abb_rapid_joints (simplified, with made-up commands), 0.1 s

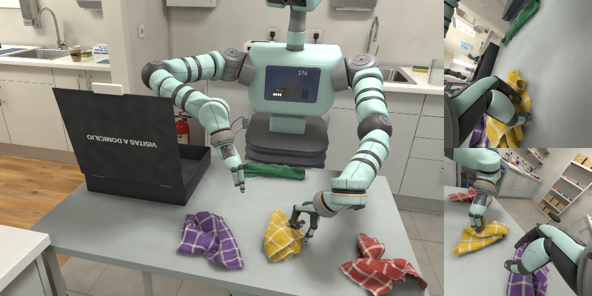R joints 82 62 -78 104 82 -51 68, 542 -110 123, -8 25 -97, 94 34 0, 18, tips 13 18 104, 13 61 105, 5 37 62. L joints 74 18 -49 34 131 -104 -82, 572 56 13, 15 -14 -98, 67 74 0, 16, tips 12 -19 105, 13 -59 106, 5 -37 62. Torso joints 252. Base. Camera 1310 -9 598, -89 -18 -43, -20 98 1
T_ROB_R: MoveAbsJ [81.9,61.7,-77.9,104.4,82.5,-50.5,68.4], v10, fine, tool0;
T_ROB_R: g_MoveTo 17.9;
T_ROB_R: Set_thumb [12.8,18.4,104.2];
T_ROB_R: Set_index [12.5,60.8,105.5];
T_ROB_R: Set_middle [4.8,36.9,62.4];
T_ROB_L: MoveAbsJ [73.5,18.4,-48.6,33.9,131.1,-104.0,-82.2], v10, fine, tool0;
T_ROB_L: g_MoveTo 16.4;
T_ROB_L: Set_thumb [12.1,-18.7,104.7];
T_ROB_L: Set_index [12.7,-59.0,105.5];
T_ROB_L: Set_middle [5.3,-36.5,62.0];
Set_torso [251.7];
Set_base [0.0,0.0,0.0];

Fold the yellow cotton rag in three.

T_ROB_R: MoveAbsJ [81.9,61.6,-77.9,104.2,82.7,-50.5,68.2], v10, fine, tool0;
T_ROB_R: g_MoveTo 18.0;
T_ROB_R: Set_thumb [12.9,18.2,104.2];
T_ROB_R: Set_index [12.3,60.8,105.5];
T_ROB_R: Set_middle [4.8,37.0,62.6];
T_ROB_L: MoveAbsJ [73.8,17.7,-48.6,32.2,130.9,-104.0,-83.2], v80, fine, tool0;
T_ROB_L: g_MoveTo 15.3;
T_ROB_L: Set_thumb [12.6,-19.1,104.7];
T_ROB_L: Set_index [12.7,-59.3,105.6];
T_ROB_L: Set_middle [5.2,-36.5,61.7];
Set_base [0.1,0.0,0.0];
